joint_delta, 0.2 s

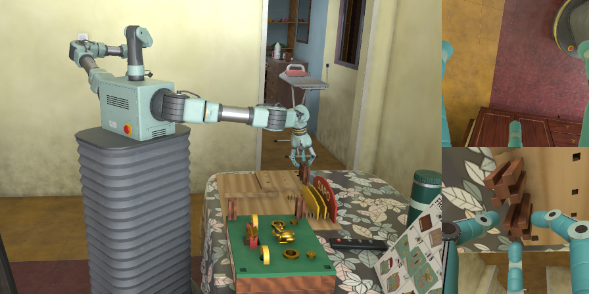R joints 81 45 -90 63 -125 85 83, 643 -409 116, 22 -7 -97, -3 100 -8, 41, tips 0 -29 147, 25 15 147, -25 14 147. L joints -4 115 5 104 -97 102 -107, 361 503 338, 0 0 -100, 0 -100 0, 142, tips 0 82 147, 71 -41 147, -71 -41 147. Torso joints 368. Base. Camera -886 -1298 737, 70 65 -30, 68 -73 1

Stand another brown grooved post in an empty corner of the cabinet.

R480495505488501479504501t500500500i500500500m500500500 B500500500
